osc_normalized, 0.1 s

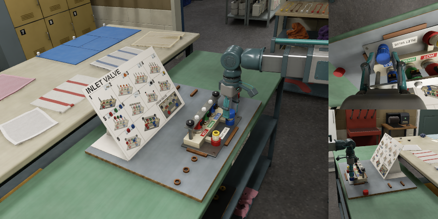R 599 46 79, 0 0 -100, 24 97 0, 43. Camera 288 939 709, 48 -69 -54, -85 -52 -9

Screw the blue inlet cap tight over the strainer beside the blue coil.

[0.000, 0.000, 0.000, 0.000, 0.000, -0.096, 0.51]
